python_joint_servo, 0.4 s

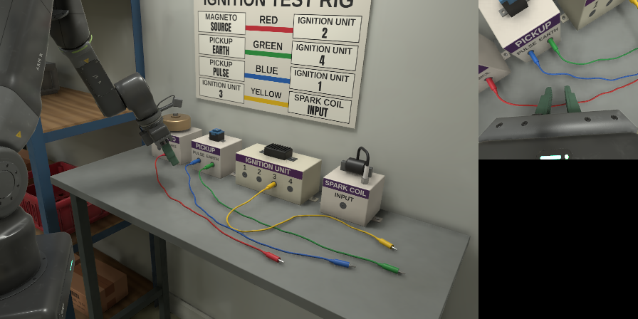R joints -60 42 102 -44 27 89, 418 395 83, 40 8 -91, 17 -99 -1, 24. Torso joints 469. Camera 312 -665 496, 26 89 -37, 96 -27 2
arm.servo_j([-1.054, 0.736, 1.778, -0.773, 0.464, 1.557])
arm.gripper.move(0.024)
torso.move(0.469)

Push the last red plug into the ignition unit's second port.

arm.servo_j([-0.893, 0.691, 1.889, -0.854, 0.466, 1.747])
